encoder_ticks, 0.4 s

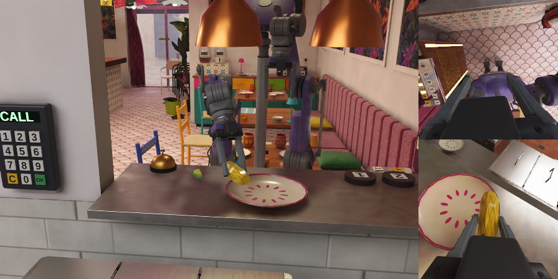R joints -4 34 60 15 50 -30, 708 -80 66, 56 24 -79, 46 -89 6, 43. L joints -25 2 33 -2 86 25, 281 55 207, 0 0 -100, 0 -100 0, 80. Torso joints 327. Camera 1691 -31 440, -95 -12 -28, -12 99 0
2002,2433,2733,2213,2622,1702,43,1760,2073,2422,2025,3026,2338,80,327

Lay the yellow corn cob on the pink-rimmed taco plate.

1952,2499,2739,2217,2642,1740,37,1759,2071,2422,2026,3025,2338,80,327
